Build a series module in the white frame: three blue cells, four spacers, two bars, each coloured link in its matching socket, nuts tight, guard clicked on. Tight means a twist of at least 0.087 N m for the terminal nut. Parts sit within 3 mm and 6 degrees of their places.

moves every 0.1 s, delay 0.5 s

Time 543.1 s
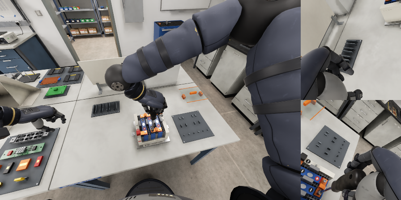C548 R500592319500600500599500515025t511526624i524566625m506567625r490543556l478542551e544507306 L392607309500600500447500415019t515477625i516430625m506457574r490460566l479461559e360559213

R500500499500499500500t504510498i499494499m500495498
R501500500500498500500t499500500i500501500m499500500
R501500500500498500500t500499500i500502500m500502500
R501500500500495500500t500498500i500503500m500503500
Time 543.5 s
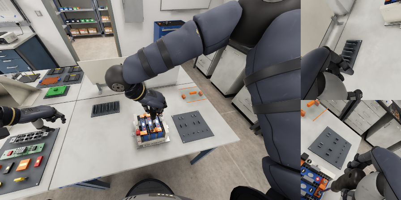C548 R500592319500600500598500522025t514526624i524566625m506566625r490543556l478542551e545509307 L392607309500600500447500415019t515477625i516430625m506457574r490460566l479461559e360559213

R500500500500479500500t501497500i500504500m500504500
R499500500500462500500t501492500i500507500m500507500r500499502l500499502
R500499499500454500500t501494500r500497504l500499503
R501499499500453501500t501496500r500498506l501497504e528492495
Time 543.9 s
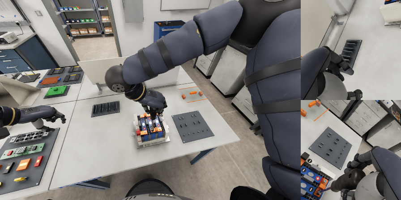C548 R500592319500600500597500524027t513525624i524567626m506567625r490543556l478542551e545508307 L392607309500600500447500415019t515477625i516430625m506457574r490460566l479461559e360559213

R501499499500453501500r500499503l501499505
R500500499500454500500r500500502
R499500500500454500500r500500502l500500503e544504496
R499500500500453500500
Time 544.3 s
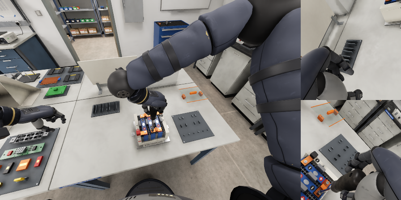C548 R500592319501600500585499553036t514521624i524572625m506572625r490543557l478541551e549507307 L392607309500600500447500415019t515477625i516430625m506457574r490460566l479461559e360559213

R500499500500453500500r500500502l500500502e551511491
R501499499500457501500r500500502
R501499500500473501500r500500502
hold
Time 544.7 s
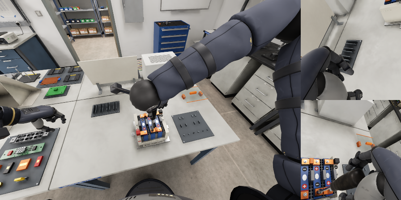C548 R500592319500600500529500596043t514517624i524576625m506576625r490540562l479539557e563506305 L392607309500600500447500415019t515477625i516430625m506457574r490460566l479461559e360559213

Rr500500501
hold
hold
hold
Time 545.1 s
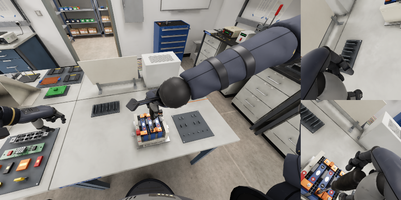C548 R499591318500600500460500592044t514517624i524576625m506576625r490540564l478539559e583510302 L392607309500600500447500415019t515477625i516430625m506457574r490460566l479461559e360559213

R503500499
hold
hold
hold
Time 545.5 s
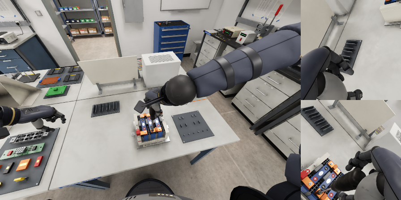C548 R500591318500600500453500588044t514517624i524576625m506576625r490540566l478539559e586511301 L392607309500600500447500415019t515477625i516430625m506457574r490460566l479461559e360559213

Rt501504500i499495500m500496500
Rt501505500m500495500
Ri500494500m501495500
Rt500504500i500495500m501495500
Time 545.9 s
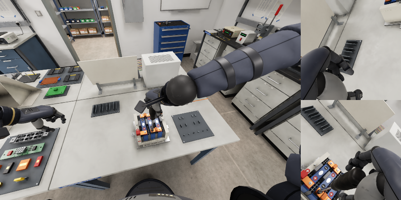C548 R500591318500600500453500589044t514517624i524576625m506576625r490540566l478539559e586511301 L392607309500600500447500415019t515477625i516430625m506457574r490460566l479461559e360559213

Rt500504500i500495500m500495500
Ri500494500m500495500
Rt500504500i500494500m500495500
Rt500499500i500499500m500494500
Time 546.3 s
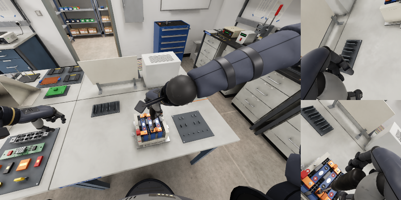C548 R500591318500600500454500589037t515520624i524572626m506573625r490540566l478539559e587511301 L392607309500600500447500415019t515477625i516430625m506457574r490460566l479461559e360559213

Rt500501500i500498500m500499500
Rt501511498i499495498m500497498r500500499l501500499
Rt502521495i499490497m499494497r500500497l501500497
Rt502525492i498488496m499490495
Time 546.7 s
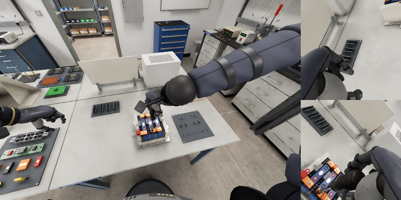C548 R500591318500600500454500589027t515524624i524566626m506567626r490540566l478539559e586511301 L392607309500600500447500415019t515477625i516430625m506457574r490460566l479461559e360559213

R500500500500503500500t502523493r500500497
R500500499500520500500t502523493i498487496m500488495r500500497l500500498e479491505
R500500499500539500500l500500498
R499500500500548500500r500500497l500501498e448485509
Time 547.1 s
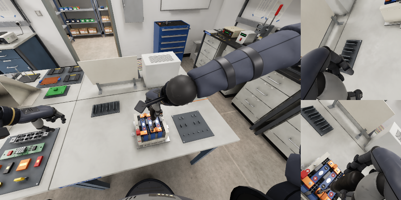C548 R500591318500600500454500589025t515524625i524564626m507564626r490540566l479539559e586511301 L392607309500600500447500415019t515477625i516430625m506457574r490460566l479461559e360559213

R498500500500550499500t508523493i498490497r500500497l501501498
R500500500500550499500t512523493m498486495l500501498
R501499499500546500500t515523493r500501498l500501498e458498503
R502499499500529500500
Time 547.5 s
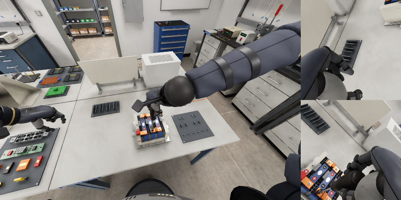C548 R500591318500600500465500594023t514526624i524563625m506564625r490540562l479540556e582510302 L392607309500600500447500415019t515477625i516430625m506457574r490460566l479461559e360559213

hold
R501500499499502499500t515523493m499485494r499501499l500501499
hold
R500500500500501500500t516524493r500501499
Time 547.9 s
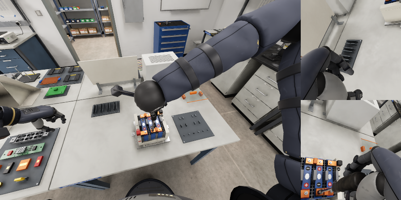C548 R500591318500600500537500593021t507527623i524560625m507566626r490540559l479541553e562506306 L392607309500600500447500415019t515477625i516430625m506457574r490460566l479461559e361559213

hold
Rt516524492m498485494r500502499
R501500499499498500500
R501500499500486500500
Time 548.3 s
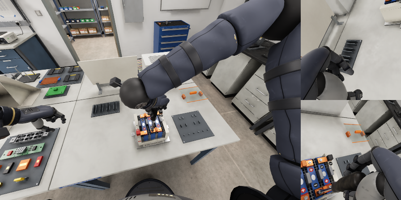C548 R500591318500600500559500581022t509526624i524561625m507566626r490541557l478542552e555505306 L392607309500600500447500415019t515477625i516430625m506457574r490460566l479461559e360559213

R500499499500474500500t515524492i498489496
R500499499500476499500
R500498500500485500500t509524492m499488495
R500497500500490500500
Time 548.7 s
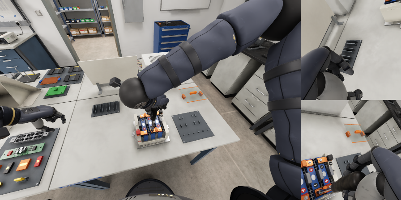C548 R500591318500600500559500581022t511526624i524561625m507565626r490542556l478542551e555506306 L392607309500600500447500415019t515477625i516430625m506457574r490460566l479461559e360559213

R499496499501491500500t504524492i497486495m499490495
R499494499501492500500e508495496
R500494499500496500500t501524492m500491496e505495496
R501495499500508501500e494496498
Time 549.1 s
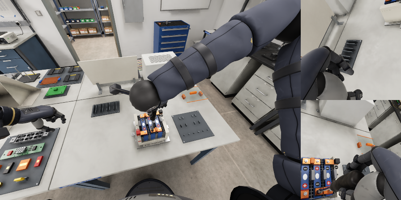C548 R500591318501600500532499595022t519526624i524563626m506563625r490543556l478542551e561506306 L392607309500600500447500415019t515477625i516430625m506457574r490460566l479461559e360559213

R501497500500519501500t499524492m500493497
R499496501
R499495502498501499500t498524493
R500490512494491498500
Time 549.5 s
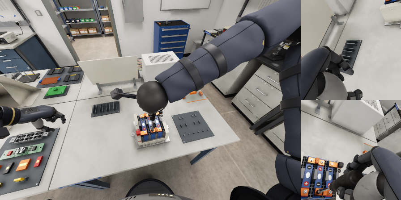C548 R500591318501600501518499598022t522525624i524563626m505562624r490543556l478542551e566505304 L392607309500600500447500415019t515477625i516430625m506457574r490460566l479461559e360559212

R501487524488485498500
R504494538481479498500t498524493i498487496
R507505549477474498500
R508513547478476500500
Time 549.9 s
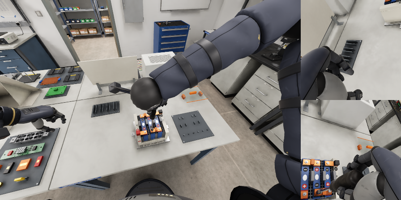C548 R500589318500600501533499594022t521526624i524563626m505562625r490543556l478542551e562504304 L392607309500600500447500415019t515477625i516430625m506457574r490460566l479461559e360559213

R506516537483481501500
R503512521490488501500e501517507
R501504506496495501500
Rt499523492m501490496
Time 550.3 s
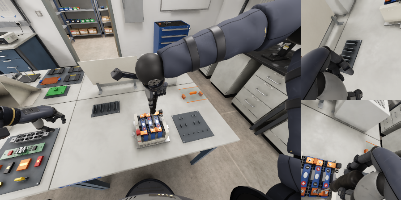C548 R500585328505598483513516598022t519525625i524563626m505562625r490543556l478542551e572509306 L392607309500600500447500415019t515477625i516430625m506457574r490460566l479461559e360559213

R501499498501500500500
hold
hold
hold
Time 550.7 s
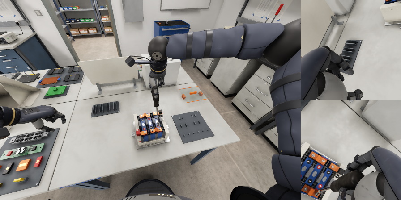C548 R503591342513591460485541590022t517526625i524563626m505563625r490543556l478542551e575521310 L392607309500600500447500415019t515477625i516430625m506457574r490460566l479461559e360559212

R499499500
hold
R499499499
hold
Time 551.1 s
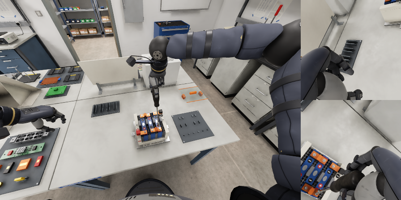C548 R503591343513591460484541590023t515526624i524563626m507564625r490543556l478542551e576521311 L392607309500600500447500415019t515477625i516430625m506457574r490460566l479461559e360559213

hold
R501503499499498500500
R503505497499497500500
R503506497
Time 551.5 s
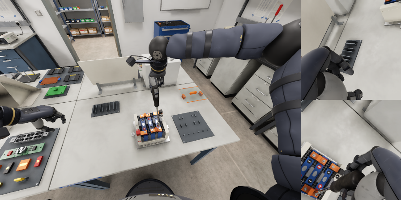C548 R503590343513591460484541590023t515526624i524563626m507564625r490543556l478542551e576521311 L392607309500600500447500415019t515477625i516430625m506457574r490460566l479461559e360559213

R502505497
R501504498
R500503499
R500501500498500500500
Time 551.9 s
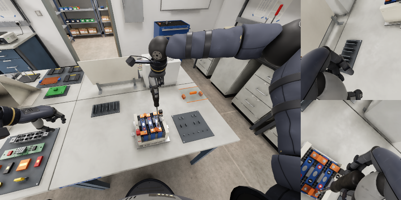C548 R503591342513591460483542589023t515526624i524563626m507564625r490543556l478542551e576522311 L392607309500600500447500415019t515477625i516430625m506457574r490460566l479461559e360559213

R500500500496500499500
R500500500495500498500
R500500499495500498500
R502498492500500500500
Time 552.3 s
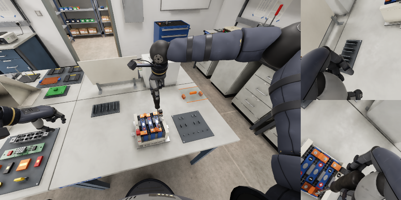C548 R504593341514591460482542589023t515526624i524563626m507564625r490543556l478542551e576523311 L392607309500600500447500415019t515477625i516430625m506457574r490460566l479461559e360559213

R505495484508500502500
R509492474515500505500
R511490467519500506500e529481480
R511492465521500506500e525482480
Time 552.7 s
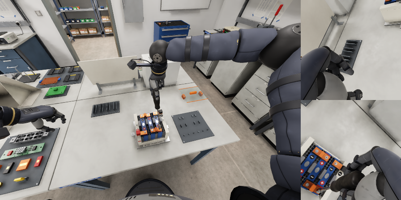C548 R504594341515588456483546587023t515525624i524563626m507564625r490543556l478542551e575524312 L392607309500600500447500415019t515477625i516430625m506457574r490460566l479461559e360559213

R510496468519500506500e520488484
R506499476514500505500
R504501486509500503500
R502502494505500501500
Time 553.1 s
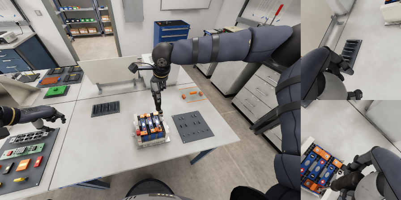C548 R506592335512593466481536591023t515525624i524562626m507563625r490543556l478542551e582521308 L392607309500600500447500415019t515477625i516430625m506457574r490460566l479461559e360559212

R501502498t503524492
hold
hold
hold
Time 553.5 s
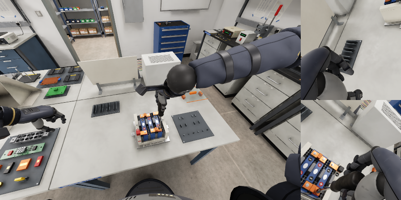C548 R509590324503600494479506598023t515525624i524562626m507564625r490543556l478542551e590515302 L392607309500600500447500415019t515477625i516430625m506457574r490460566l479461559e360559213

R500500500500523500500e477492508
R501500500500546500500
R500500500500554499500e446489515
R499500500500555499500
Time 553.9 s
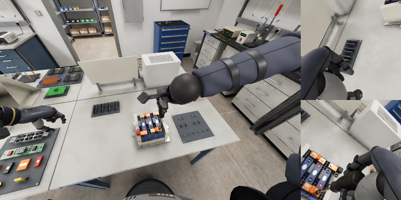C548 R510591322502600499479502598023t515525624i524562626m507564625r490543556l478542551e591516301 L392607309500600500447500415019t515477625i516430625m506457574r490460566l479461559e360559213

R500500499500555499500e455498510
R502501499500555499500
R503501498500555499500e470503506
R502501498499554499500e470488496
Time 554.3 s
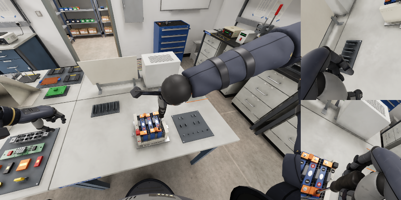C548 R510591322501600498513502599023t515525624i524562626m507564625r490543556l478542551e581513305 L392607309500600500447500415019t515477625i516430625m506457574r490460566l479461559e359559213

R501501498499549499500e458461476
R500501498499543499500e447451463
R499501499500535500500e454466467
R499500501501519500500
